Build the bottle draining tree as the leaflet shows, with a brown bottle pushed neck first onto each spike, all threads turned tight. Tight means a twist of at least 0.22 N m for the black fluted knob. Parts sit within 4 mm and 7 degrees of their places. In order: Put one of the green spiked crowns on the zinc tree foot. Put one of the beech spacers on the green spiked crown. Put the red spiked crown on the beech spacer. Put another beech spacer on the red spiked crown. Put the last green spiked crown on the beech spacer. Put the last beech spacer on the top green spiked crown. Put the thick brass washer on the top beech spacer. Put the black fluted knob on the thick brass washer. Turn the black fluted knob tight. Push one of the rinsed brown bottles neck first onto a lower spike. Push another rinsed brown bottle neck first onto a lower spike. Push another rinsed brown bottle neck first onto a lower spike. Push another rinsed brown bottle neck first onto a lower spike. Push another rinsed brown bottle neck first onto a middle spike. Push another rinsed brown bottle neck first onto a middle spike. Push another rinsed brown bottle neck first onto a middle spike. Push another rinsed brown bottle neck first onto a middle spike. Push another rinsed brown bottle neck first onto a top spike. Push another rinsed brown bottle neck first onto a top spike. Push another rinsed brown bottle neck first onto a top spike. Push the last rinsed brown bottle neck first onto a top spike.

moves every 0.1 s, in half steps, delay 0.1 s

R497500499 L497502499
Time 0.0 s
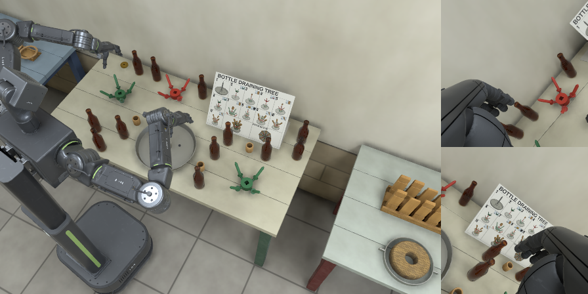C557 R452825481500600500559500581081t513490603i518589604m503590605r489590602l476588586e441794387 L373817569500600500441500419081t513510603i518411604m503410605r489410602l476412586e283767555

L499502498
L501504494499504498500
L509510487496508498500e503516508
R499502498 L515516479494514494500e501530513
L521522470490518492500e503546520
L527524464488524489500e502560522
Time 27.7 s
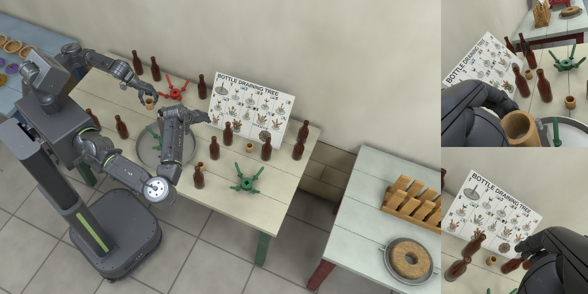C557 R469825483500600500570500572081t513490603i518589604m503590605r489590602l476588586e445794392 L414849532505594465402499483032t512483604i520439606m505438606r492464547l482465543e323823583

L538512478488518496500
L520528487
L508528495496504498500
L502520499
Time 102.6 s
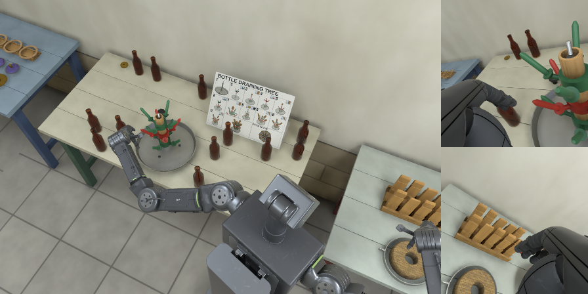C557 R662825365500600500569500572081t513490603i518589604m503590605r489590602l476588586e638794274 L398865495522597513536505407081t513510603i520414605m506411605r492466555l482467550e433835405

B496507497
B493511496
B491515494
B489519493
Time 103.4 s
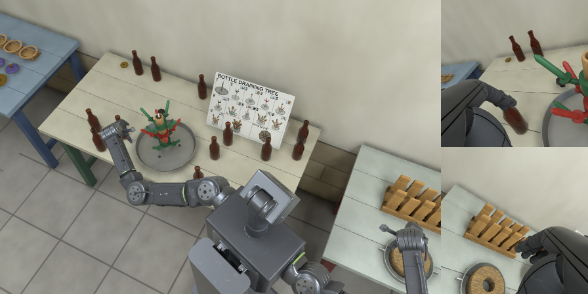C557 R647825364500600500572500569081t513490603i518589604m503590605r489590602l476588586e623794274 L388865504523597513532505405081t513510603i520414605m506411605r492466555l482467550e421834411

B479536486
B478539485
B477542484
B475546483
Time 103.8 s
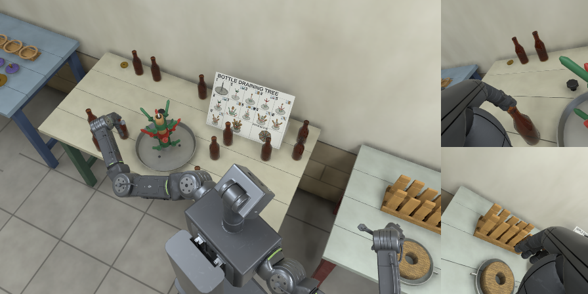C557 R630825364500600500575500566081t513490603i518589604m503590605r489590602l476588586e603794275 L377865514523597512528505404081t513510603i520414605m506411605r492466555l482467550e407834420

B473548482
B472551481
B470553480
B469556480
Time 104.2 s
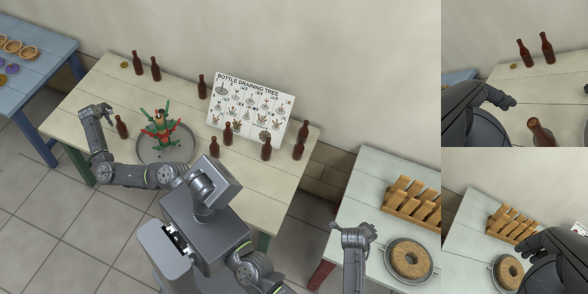C557 R608825364500600500578500562081t513490603i518589604m503590605r489590602l476588586e576794277 L363865529524597510523505403081t513510603i520414605m506411605r492466555l482467550e389834433

B468557479
B468559478
B467561477
B466563477
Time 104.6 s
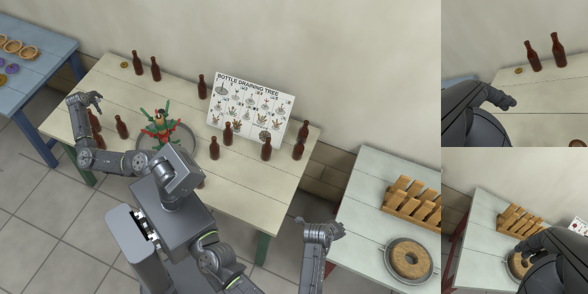C557 R581825367500600500582500557081t513490603i518589604m503590605r489590602l476588586e544794282 L348865547525597509517505402081t513510603i520414605m506411605r492466555l482467550e367834449

B465564476
B464565476
B464565475
B464566475
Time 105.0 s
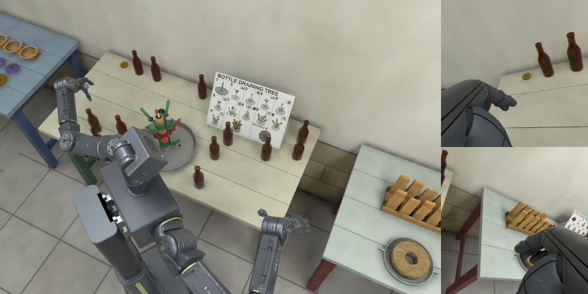C557 R552825372500600500586500551081t513490603i518589604m503590605r489590602l476588586e510794289 L333865568525597507509505401081t513510603i520414605m506411605r492466555l482467550e345834469

B464567475
B463567476
B463566476
B464566475
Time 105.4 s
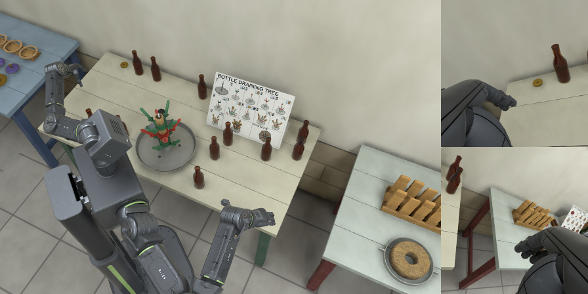C557 R522825379500600500590500544081t513490603i518589604m503590605r489590602l476588586e474794300 L318865591526597505502505400081t513510603i520414605m506411605r492466555l482467550e323834491

B464566475
B464565476
B465564477
B466562477
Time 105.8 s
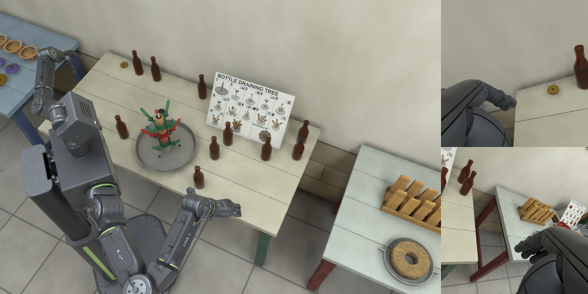C557 R494824388500600500593500537081t513490603i518589604m503590605r489590602l476588586e439794312 L306865615526597503495505400081t513510603i520414605m506411605r492466555l482467550e303834515

B467561477
B467559477
B468558478
B469556480
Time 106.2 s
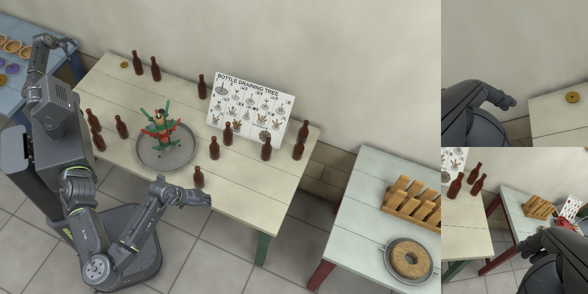C557 R468825398500600500595500531081t513490603i518589604m503590605r489590602l476588586e408794327 L297865637526597501488505401081t513510603i520414605m506411605r492466555l482467550e287834538

B471553481
B472550481
B473548481
B475546483
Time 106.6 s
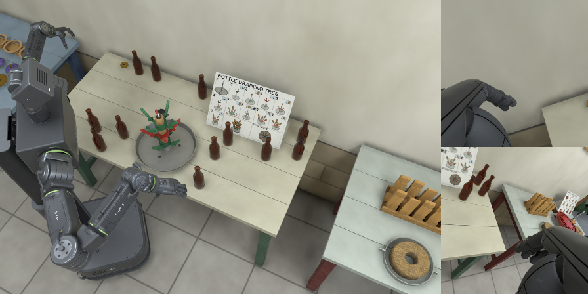C557 R447825409500600500597500525081t513490603i518589604m503590605r489590602l476588586e382794341 L289865657526597500482505402081t513510603i520414605m506411605r492466555l482467550e273834559

B477543484
B478539485
B479536487
B481533488
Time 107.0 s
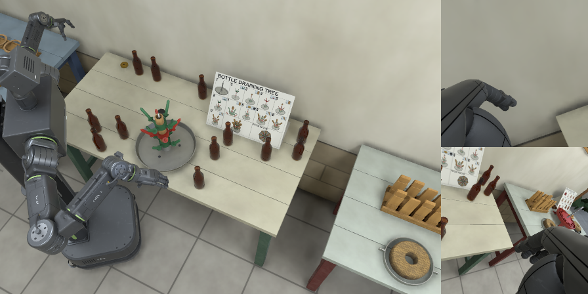C557 R430824418500600500598500521081t513490603i518589604m503590605r489590602l476588586e361794354 L284866674526597498477504403081t513510603i520414605m506411605r492466555l482467550e264834577

B484530489
B486526490
B487522492
B489518493
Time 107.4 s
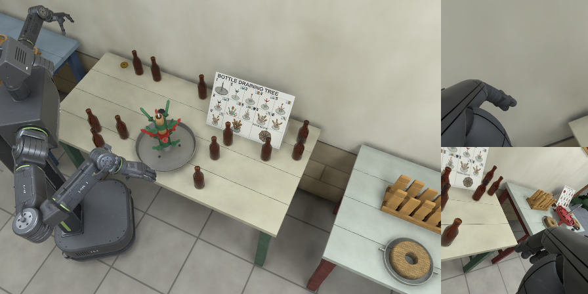C557 R418824425500600500598500518081t513490603i518589604m503590605r489590602l476588586e347794363 L281866685526597498474504404081t513510603i520414605m506411605r492466555l482467550e257834590

B491515494
B494511496
B496508497
hold
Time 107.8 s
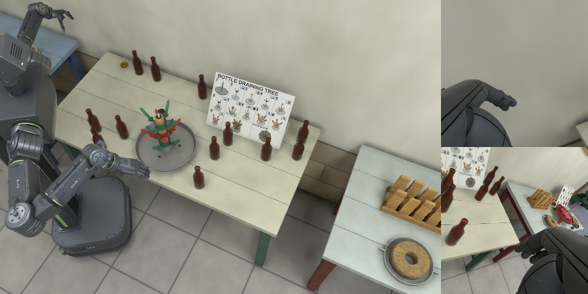C557 R413824428500600500599500516081t513490603i518589604m503590605r489590602l476588586e340794368 L280866691526596497473505404081t513510603i520414605m506411605r492466555l482467550e254834596

hold
hold
hold
hold
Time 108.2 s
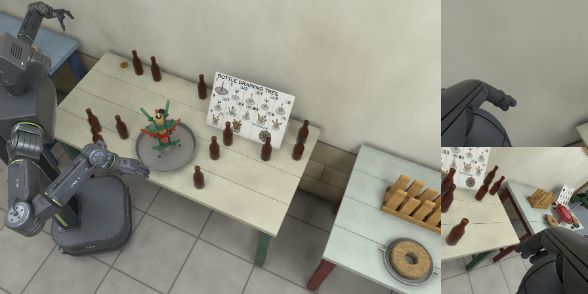C557 R413825428500600500599500516081t513490603i518589604m503590605r489590602l476588586e339794369 L280865691526597497472505404081t513510603i520414605m506411605r492466555l482467550e254834597

hold
R500508500 L500508500
R499522498e500518500 L500520500e500518500
R499540498e500536500 L500538500e500536500
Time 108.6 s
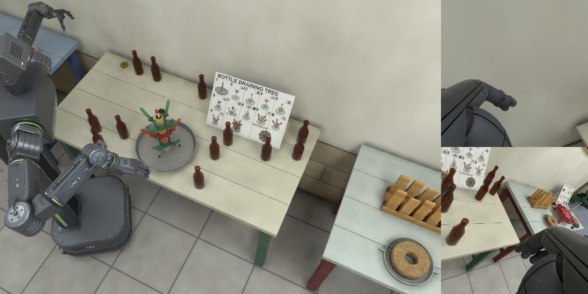C557 R413825428500600500599500516081t513490603i518589604m503590605r489590602l476588586e339794369 L280866691526597497472505404081t513510603i520414605m506411605r492466555l482467550e254835597

R500556500e500552500 L500556500e500552500
R500566500e500558500 L500566500e502558499
R500566500e500558500 L499566498e502558499
R499560498e500554500 L499558498e500554500
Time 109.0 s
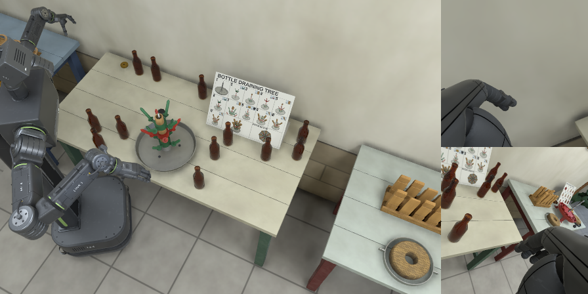C557 R413834428500600500599500516081t513490603i518589604m503590605r489590602l476588586e339801369 L280875691526597497472505404081t513510603i520414605m506411605r492466555l482467550e254842597

R499556498e500552500 L499554498e500552500
R499552498e500550500 L500552500e500550500
R500550500e500550500 L500548500e498550501
R500538500e503546501 L500538500e497544502
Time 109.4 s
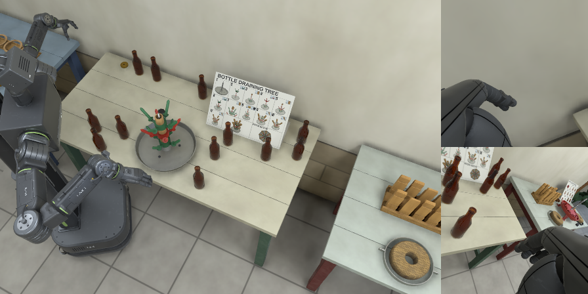C557 R413843428500600500599500516081t513490603i518589604m503590605r489590602l476588586e339810369 L280884691526597497473505404081t513510603i520414605m506411605r492466555l482467550e254851597

hold
hold
hold
hold
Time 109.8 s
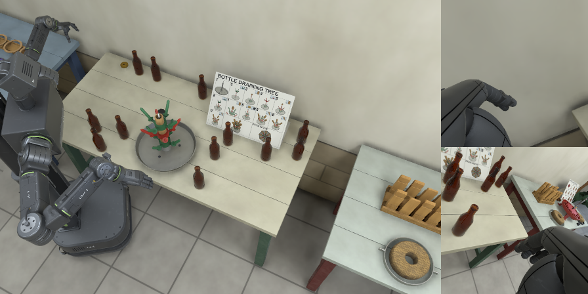C557 R413846428500600500599500516081t513490603i518589604m503590605r489590602l476588586e339816369 L280887691526597497472505404081t513510603i520414605m506411605r492466555l482467550e254856597

L521514496501508502500
L545526493500518504500
L579544486501530509500
L606556476503542512500
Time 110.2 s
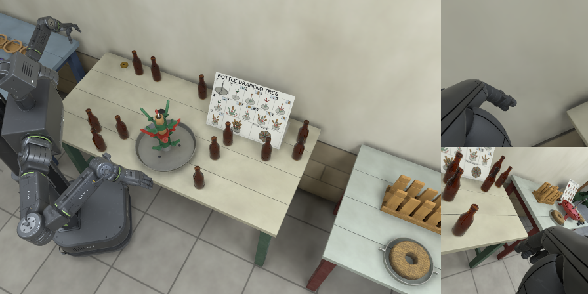C557 R413846428500600500599500516081t513490603i518589604m503590605r489590602l476588586e339816369 L284889690524597496467505406081t513510603i520414605m506411605r492466555l482467550e254857598

L625566462504550514500
L636566450507556515500
L644566443508558516500
L648562443510560515500
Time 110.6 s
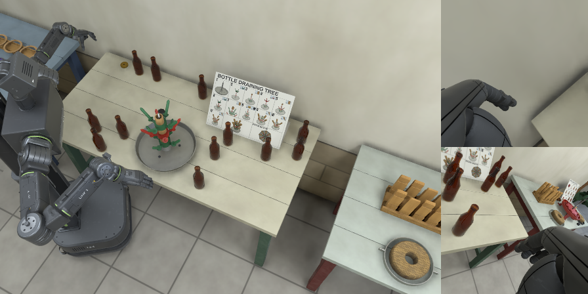C557 R413846428500600500599500516081t513490603i518589604m503590605r489590602l476588586e339816369 L304900684514599493442503419081t513510603i520414605m506411605r492466555l482467550e259861599

L653558451511558514500
L654554463510556512500
L646546477511550510500
L633538490510544508500
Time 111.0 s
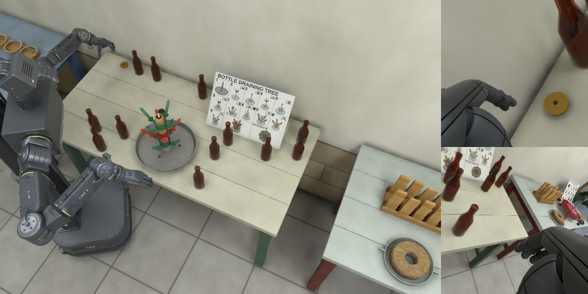C557 R413846428500600500599500516081t513490603i518589604m503590605r489590602l476588586e339816369 L329909677504600496419501441081t513510603i520414605m506411605r492466555l482467550e268864602

L602526497508534505500
L571518500505524504500
L539508502
R499502498 L517504501e511492510
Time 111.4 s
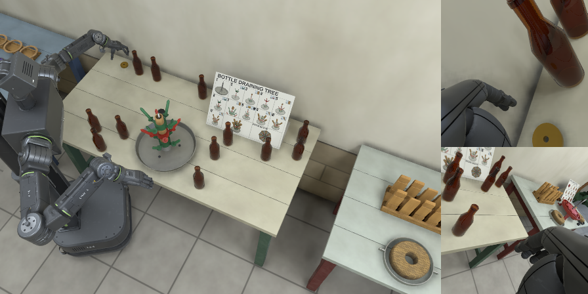C557 R413846428500600500599500516081t513490603i518589604m503590605r489590602l476588586e339816369 L345914676500600499409499458081t513510603i520414605m506411605r492466555l482467550e280863608

hold
hold
hold
hold
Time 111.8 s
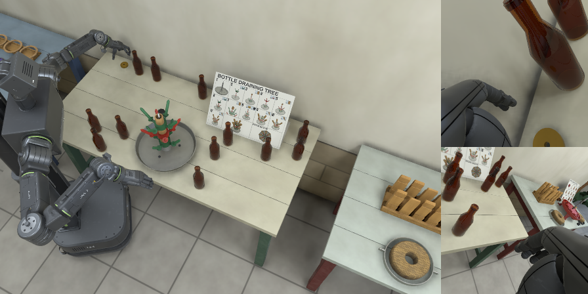C557 R413846428500600500599500516081t513490603i518589604m503590605r489590602l476588586e339816369 L346914676499600500409499459081t513510603i520414605m506411605r492466555l482467550e281862609

hold
L500524500t500498501i500501500m500503500
L502546499t500492501i500506500m500508500
L502568499m500502500
L502574499t500494502i501500500m500502501r500500499
L499570498t500501500i501497499m500502500r500499500
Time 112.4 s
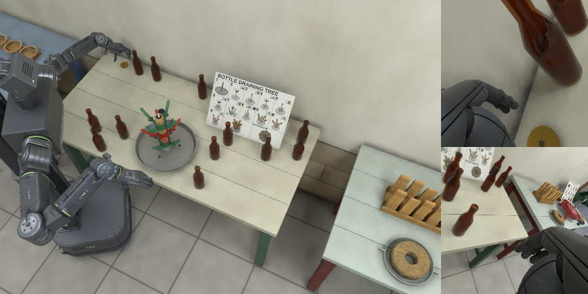C557 R413846428500600500599500516081t513490603i518589604m503590605r489590602l476588586e339816369 L346919676500600500409500459075t513506604i519420606m506416605r492466555l482467550e284864609

L499558498t500498500i500502499m500504500r500499500
L497540499t500499499i500502499r500500501
L498526501i500503500m500504500
Lt500498499i500502500m500504500
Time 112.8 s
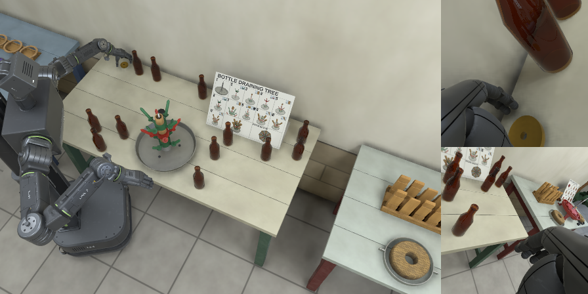C557 R413846428500600500599500516081t513490603i518589604m503590605r489590602l476588586e339816369 L346929676500600500409500459070t513502605i520421605m506418606r492466555l482467550e288867607

L500506500t500497501i500504501m500502500
Lt500489501i500507500m500505500r500500498l500500499
Lt500482500i499509500m500509499l500500498
Lt500482500i499508500r500500497
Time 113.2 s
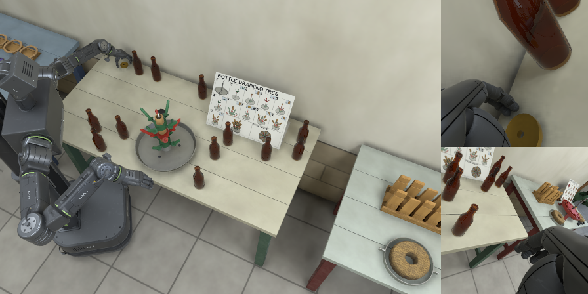C557 R413846428500600500599500516081t513490603i518589604m503590605r489590602l476588586e339816369 L347931676500600500409500459063t513498605i520424606m506421605r492466556l482467550e289868607

Lt500507499i500495500m500499500r500500501l500500501
L500504500t500509500i501502500m500502501
L500506500t500510499i501498499m500507500
Li500497499m500512500
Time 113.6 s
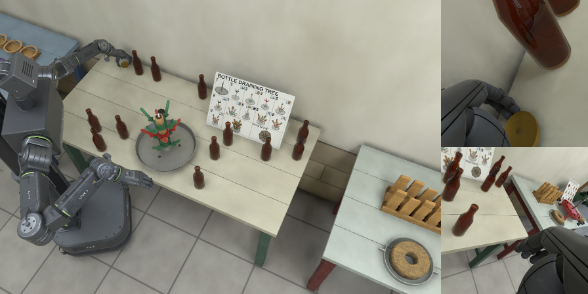C557 R413846428500600500599500516081t513490603i518589604m503590605r489590602l476588586e339816369 L346931676500600500409500459054t513493605i520427606m506426605r492466555l482467549e289868607

Lt500503500m500512500
Lt500499500i500502500m500501500
Lt500492500i500508500m500500499r500500499
Lt500484499i500511500m499502499r500500497l500500498
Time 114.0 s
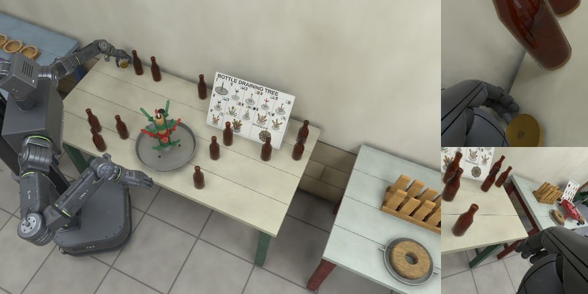C557 R413846428500600500599500516081t513490603i518589604m503590605r489590602l476588586e339816369 L347931676500600500409500459054t513498605i520426605m506436605r492466555l482467550e289868607

Lt501480498i499511499m499506498l501500498
Lt501482498i499511499m500508499
Lt501483497i499510499m500511498r500500498l501500498
Li499510499m500511498r500500498
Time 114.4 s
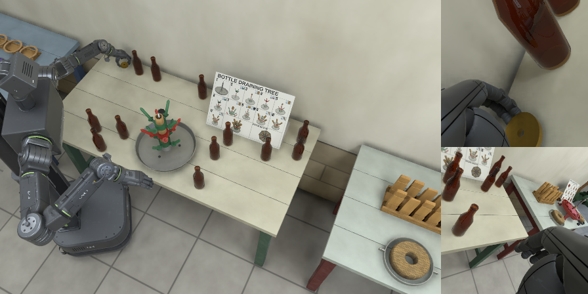C557 R413846428500600500599500516081t513490603i518589604m503590605r489590602l476588586e339816369 L346931676500600500409500459040t513488604i520435605m505436604r492466553l482467548e289868607

Lt501483497m500511498r500500498l500500498
L497502499r500500498l500500498
L497482499r500500498
L500458496
L505432485502504499500t500485498i500507499m500509498r500499498l500499498
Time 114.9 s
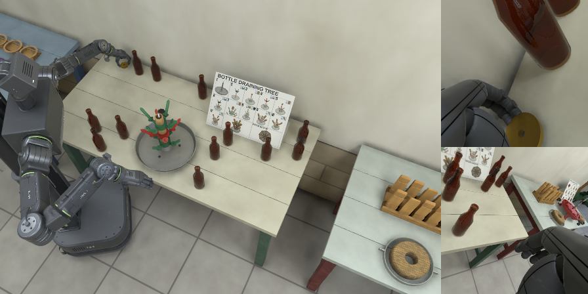C557 R413846428500600500599500516081t513490603i518589604m503590605r489590602l476588586e339816369 L346930676500600500409500459039t513488604i520436605m505437605r492467550l482467545e289868607

L509420469503508498500t500488498i500506499m500507498
L517424440505512497500t500486498i500507499m500508498
L523432412508518497500t500484497i499508499m500509497r500499499l500499499
L531438384511524495500t500481497m500510497
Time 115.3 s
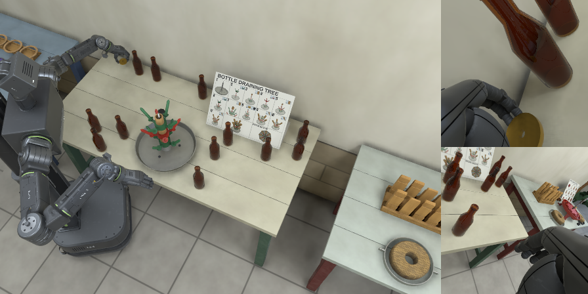C557 R413846428500600500599500516081t513490603i518589604m503590605r489590602l476588586e339816369 L348919672500600502408501462039t513489604i520436605m505437605r492466548l482466543e280865607

L538438365513528494500
L545438354511530495500r499499499
L552438349511532498500
L558440351507532500500
